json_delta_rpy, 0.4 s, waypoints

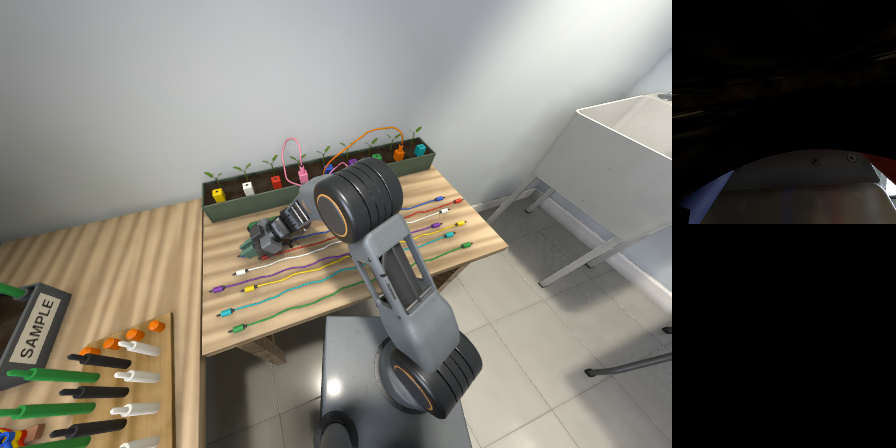R 348 436 22, -31 81 -49, -94 -35 -1, 13. Base. Head 1 53. Camera 14 167 603, 60 1 -80, 2 -100 0

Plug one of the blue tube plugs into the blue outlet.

{"arm": {"position": {"x": 9.6, "y": -14.3, "z": 123.0}, "rotation": {"roll": -11.5, "pitch": -18.6, "yaw": 17.8}, "grip": 0.00}}
